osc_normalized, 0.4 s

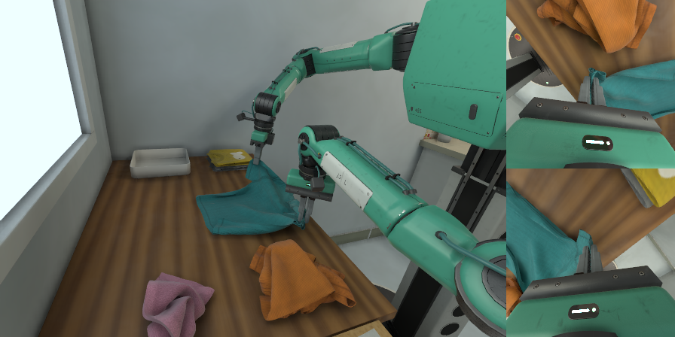R 515 -308 888, 8 -4 -100, -39 -92 1, 3. L 433 11 865, -1 0 -100, 90 -44 -1, 5. Base. Camera 661 508 1227, -15 -90 -41, -99 13 8

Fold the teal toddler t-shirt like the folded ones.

[0.024, -0.200, -0.043, -0.026, -0.048, -0.288, 1.00, 0.000, 0.000, 0.000, 0.000, 0.000, 0.000, 0.97, 0.000, 0.000, 0.000]
